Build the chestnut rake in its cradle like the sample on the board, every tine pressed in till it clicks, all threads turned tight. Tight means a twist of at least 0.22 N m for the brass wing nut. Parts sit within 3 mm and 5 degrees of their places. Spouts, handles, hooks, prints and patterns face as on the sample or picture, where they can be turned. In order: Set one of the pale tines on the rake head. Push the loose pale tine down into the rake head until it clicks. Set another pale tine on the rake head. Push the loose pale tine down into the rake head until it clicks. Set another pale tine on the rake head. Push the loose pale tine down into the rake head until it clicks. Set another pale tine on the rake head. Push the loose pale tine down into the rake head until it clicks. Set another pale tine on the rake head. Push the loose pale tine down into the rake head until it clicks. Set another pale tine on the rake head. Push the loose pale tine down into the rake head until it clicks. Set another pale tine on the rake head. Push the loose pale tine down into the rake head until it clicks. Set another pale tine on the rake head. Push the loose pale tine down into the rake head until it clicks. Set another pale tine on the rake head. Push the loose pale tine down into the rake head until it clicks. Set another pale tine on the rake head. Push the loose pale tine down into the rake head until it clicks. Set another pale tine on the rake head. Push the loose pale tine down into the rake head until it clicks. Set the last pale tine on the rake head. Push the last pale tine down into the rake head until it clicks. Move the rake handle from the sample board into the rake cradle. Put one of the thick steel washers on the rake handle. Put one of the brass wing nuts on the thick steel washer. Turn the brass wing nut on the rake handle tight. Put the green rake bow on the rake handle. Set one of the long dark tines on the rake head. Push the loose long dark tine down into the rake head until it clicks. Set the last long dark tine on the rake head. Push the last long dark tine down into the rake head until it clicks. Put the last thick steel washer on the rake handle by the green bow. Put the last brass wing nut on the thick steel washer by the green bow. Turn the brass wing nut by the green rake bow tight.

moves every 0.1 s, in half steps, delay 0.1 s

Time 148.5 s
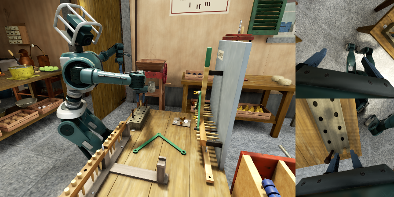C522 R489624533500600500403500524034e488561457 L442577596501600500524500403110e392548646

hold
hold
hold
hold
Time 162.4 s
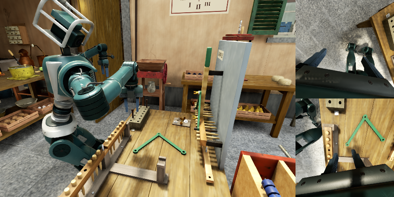C522 R484592427500600501600500506042e464550355 L415577564501600500552500415110e352548597

B498495505
B498496504
B499497503
B499497502
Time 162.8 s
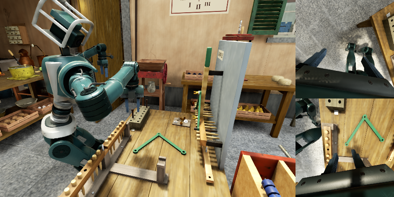C522 R485592426500600501600500508042e466550354 L414577563501600500553500415110e351548595

hold
hold
hold
hold
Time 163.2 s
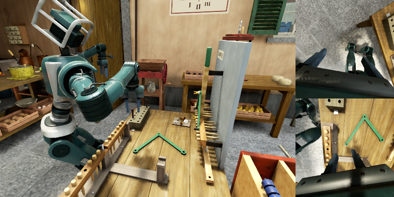C522 R485592426500600500600500508042e466550354 L414577562501600500553500415110e351548594

hold
hold
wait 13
R500504500 L500504500
R500514500e500514500 L500514500e500514500
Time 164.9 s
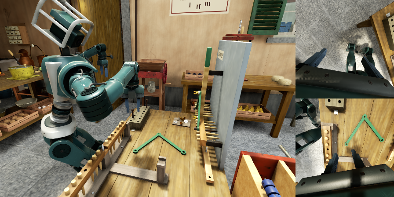C522 R485592426500600501600500508042e466550354 L414577562501600500553500415110e351548594

R500528500e500530500 L500528500e500530500
R500540500e500542500 L500542500e500542500
R500550500e498544500 L500550500e498546500
R500554500e498544498 L500554500e498546500
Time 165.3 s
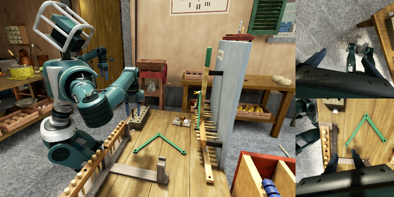C522 R485602426500600500600500508042e466558354 L414587562501600500553500415110e350556594

R500548500e498542500 L500548500e498544500
R500540500e500540500 L500540500e500540500
R500538500e500540500 L500538500e500538500
R500538500e500540500 L500538500e500538500
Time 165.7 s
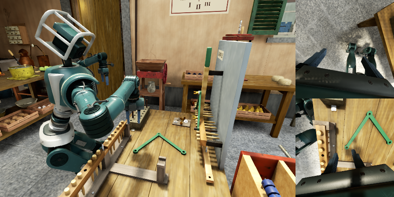C522 R485610426500600501600500508042e466566354 L414595562501600500553500415110e350565594

R500538500e500538500 L500536500e500538500
R500536500e500538500 L500536500e500538500
R500538500e500540500 L500538500e502540500
R500536500e502542500 L500536500e502540500
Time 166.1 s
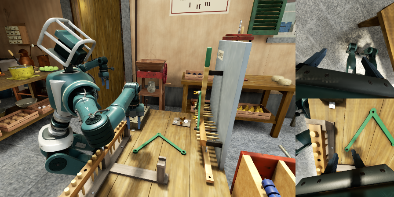C522 R485620426500600500600500508042e466575354 L414604562501600500553500415110e350574594

R500526500e502540502 L500526500e504536501
R500512500 L500512500
hold
hold
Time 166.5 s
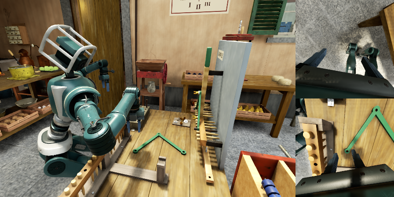C522 R485622426500600501600499508042e466580354 L414606562501600500553500415110e351578594

hold
L500502500
R502502500
R519502491504502499500
R539500480508504499500
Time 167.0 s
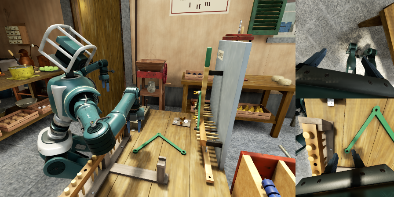C522 R487622425500600501600499507042e465580353 L414607562501600500553500415110e351578594

R563500464512508496500
R580500455514510496500
R590502452516510496500
R592502452516510496500
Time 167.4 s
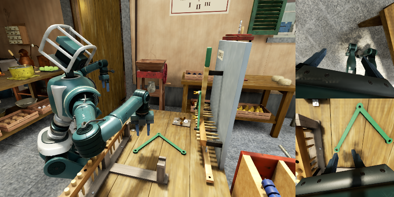C522 R503622417503599511600497501042e458579350 L414607562501600500553500415110e351578594

R592500450516512496500
R590500450517512495500
R590500452517510495500
R592500452516510498500
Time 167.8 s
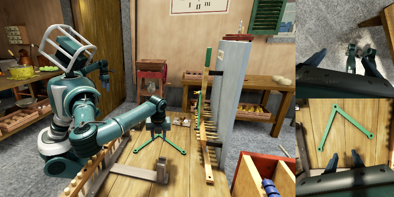C522 R522622406507597523600495492042e458579350 L414607562501600500553500415110e351578594

R592500452516510498500
R592500454516510498500
R590504456516510498500
R589508458516510498500
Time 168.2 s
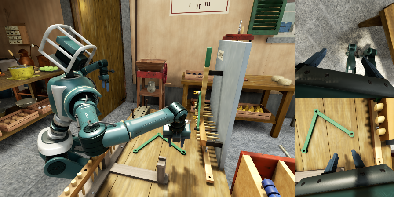C522 R542622396509594534599496484042e466580353 L414607562501600500553500415110e351578594

R579512464514508498500
R569516473510506499500
R562520481508506499500
R560524483508506499500
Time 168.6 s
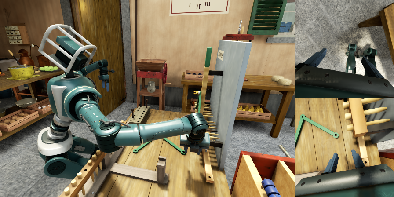C522 R559626389512590542598497478042e476581360 L414607562501600500553500415110e351578594

R558530483506504499500
R557532487506504499500
R551532490
R544530493502502500500
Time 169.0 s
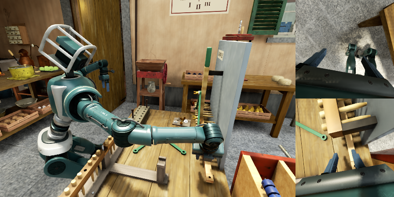C522 R570633386513588546597498476042e487584371 L414607562501600500553500415110e351578594

R526520496502502500500
hold
hold
hold
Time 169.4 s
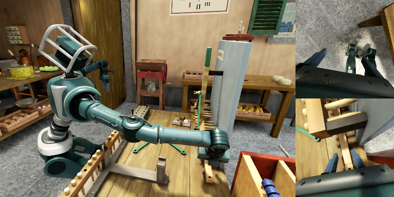C522 R572635386513588546597498475042e491586377 L414607562501600500553500415110e351578594

hold
R502516502
R503532504
R503542506500498500500
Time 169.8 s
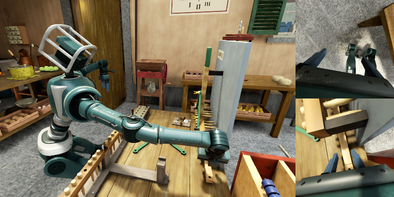C522 R573639386513588546597498476042e492587377 L414607562501600500553500415110e351578594

R505540507
R503532504
R502524502
R500512500
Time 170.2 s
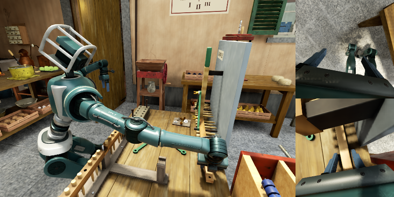C522 R573645387513588546597498476042e493590380 L414607562501600500553500415110e351578594

hold
hold
R500500500500500500460
R500500500500500500460
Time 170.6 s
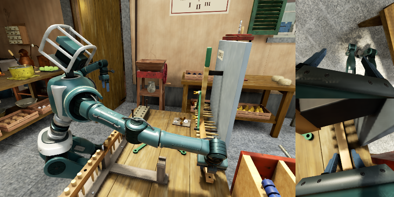C522 R573646387513588546597498476040e493590380 L414607562501600500553500415110e351578594

R500500500500500500460
hold
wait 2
R500498498
R495482495500500502500
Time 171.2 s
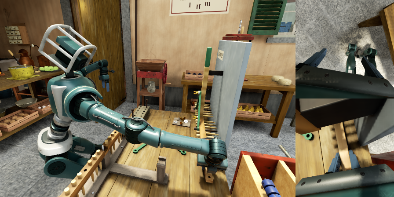C522 R573646387513588546597498476027e493590380 L414607562501600500553500415110e351578594

R490466489500498502500
R477460483502496502500
R466466473502496502500
R451478457502496500500
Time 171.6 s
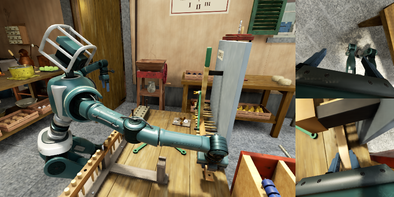C522 R570640384510588546598500478027e489587374 L414607562501600500553500415110e351578594

R437488447502492500500
R430494442504492499500
R433496443504492499500
R440496448502492500500
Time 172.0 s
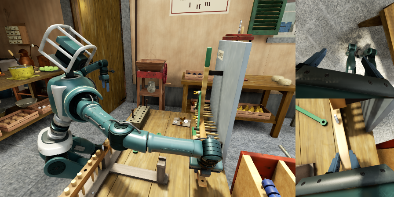C522 R557638373508588547599500483027e477583361 L414607562501600500553500415110e351578594

R452496461
R474498478500498502500
hold
R500500502
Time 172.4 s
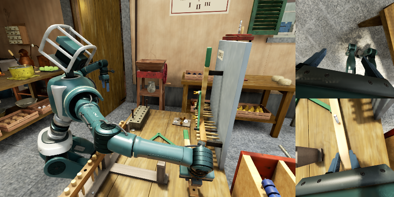C522 R548637366506588547599500487027e472581357 L414607562501600500553500415110e351578594

R498498502504500499500
hold
hold
hold
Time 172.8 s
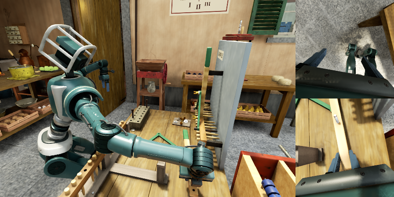C522 R548637366506588547599500487027e472581357 L414607562501600500553500415110e351578594

R500490500e500492500 L500492500e500492500
R500476500e500478500 L500478500e500478500
R500462500e500464500 L500462500e500464500
R500450500e500458500 L500452500e502456500
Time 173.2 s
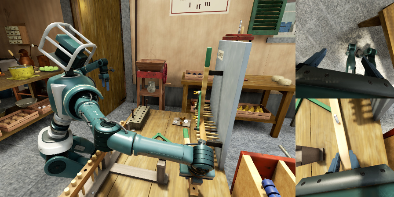C522 R548633366506588547599500487027e472577357 L414602562501600500553500415110e351574594

R500448500e500456500 L500450500e502456502
R500450502e500456500 L500452500e502456500
R500454502e500458500 L500456500e500456500
R500458500e500460500 L500460500e500458500
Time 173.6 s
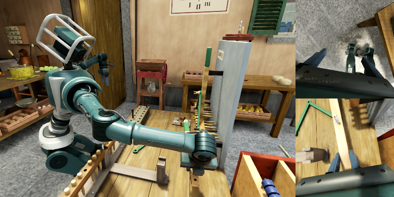C522 R548622366506588547599500487027e472568357 L414591562501600500553500415110e351564594

R500460500e500460500 L500462500e500460500
R500460500e500458500 L500460500e500460500
R500460500e500458500 L500460500e498458500
R500466500e500458500 L500466500e496460499
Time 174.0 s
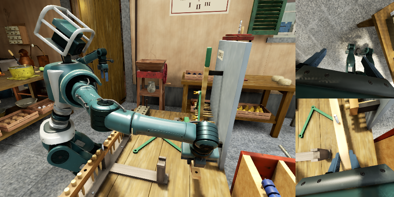C522 R548613366506588547599500487027e472559357 L414582562501600500553500415110e351555594

R500478502e500470500 L500480500e496472499
hold
hold
R500498500
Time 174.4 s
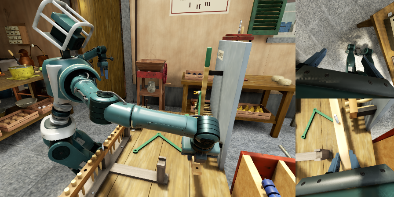C522 R548611366506588547599500487027e472555357 L414581562501600500553500415110e351552594

hold
hold
B501501500
B502504498
B504508496
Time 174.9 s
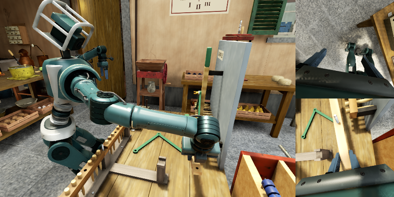C522 R548611366506588547599500486027e472555358 L414580563501600500553500415110e351552595

L498502502 B506512493
B509516492
B511520490
B513524488
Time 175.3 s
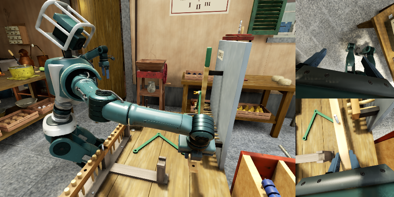C522 R545611370508588547599500484027e469555363 L416581571501600500551500414110e353552603

B515527486
B517530484
B518532483
B519535482
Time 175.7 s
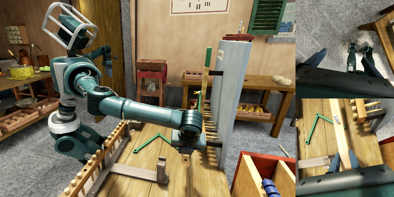C522 R540611377510588547598500480027e463555374 L420581582501600500547500412110e359552619

B520536482
B521537481
B522538480
B522538480
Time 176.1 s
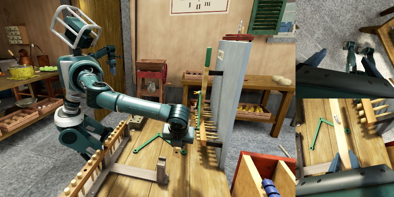C522 R534611387512588546597500474027e458555388 L426581599501600500542500409110e368552639

B521538481
B521538481
B520536481
B519534482
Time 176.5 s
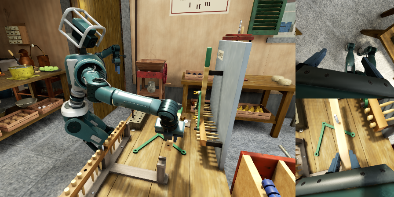C522 R529611397515588545595500468027e453555403 L433581615501600500537500407110e377552658

B518533483
B517531484
B516528485
B514524487
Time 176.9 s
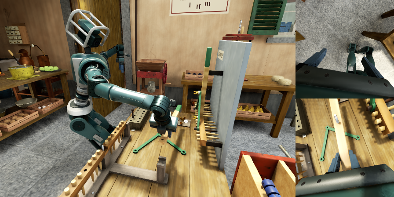C522 R525611405517588545593500464027e449555415 L440581628501600500532500405110e386552673

B512521489
B509518491
B507514493
B505509495
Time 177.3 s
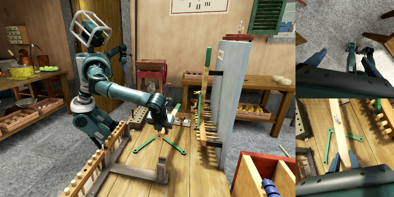C522 R523611410518588544592500461027e447555422 L444581635501600500529500404110e391552682

B503505498
hold
hold
hold
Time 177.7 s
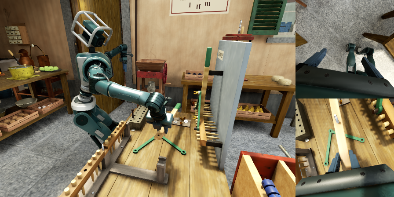C522 R523611411518588544592500461027e447555423 L445581636501600500529500404110e392552684

hold
hold
R479496492500510500500
R458492484500520500500
R442488478500528500500
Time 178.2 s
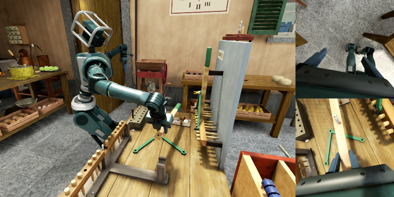C522 R519611409521588542589500454027e440552421 L445581636501600500529500404110e392552684

R436486480500530500500
R433488477500532500500
R432488475500532500500
R432486475502532499500e425470503
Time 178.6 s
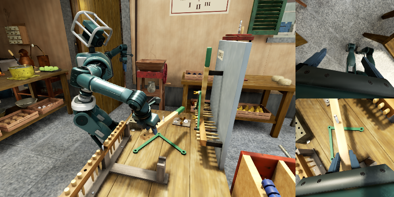C522 R507609405529589535577500437027e423543420 L445581636501600500529500404110e392552684

R435486476504530498500e424478507
R437488477504530498500e431478511
R441490480502532499500e436478513
R449492483502532499500
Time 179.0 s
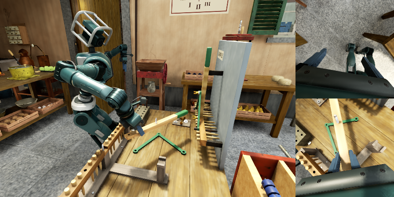C522 R491606400538589527558500418027e408538422 L445581636501600500529500404110e392552684

R458494484502530499500
R463496486502530499500
R468498488500530500500
R473500488499532498500
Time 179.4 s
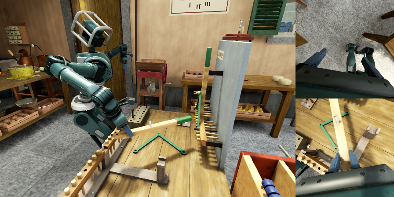C522 R484605397542589519540501408027e399533425 L445581636501600500529500404110e392552684

R475500489501532497500
R476502491501530497500e476482515
R479502492501530497500e479482516
R480504494501532497500e483480516
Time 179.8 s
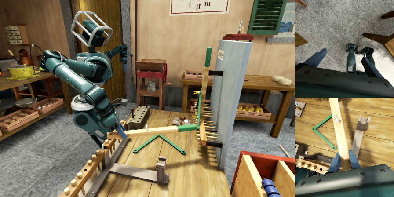C522 R479606394546588508517500401027e394528429 L445581636501600500529500404110e392552684

R482508493501532497500e489480514
R484514494499530498500e496480511
R489520494498530496500e503480507
R491528495500530496500e515478504
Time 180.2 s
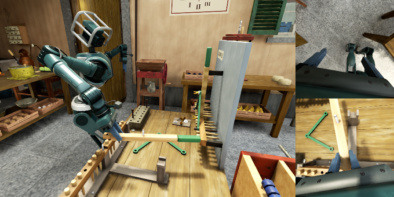C522 R475609393547588497492500400027e394523431 L445580636501600500529500404110e392552684

R492530497501526497500e525476502
R496518500500516500500e521482502
R500504500e506496499
Re497502499
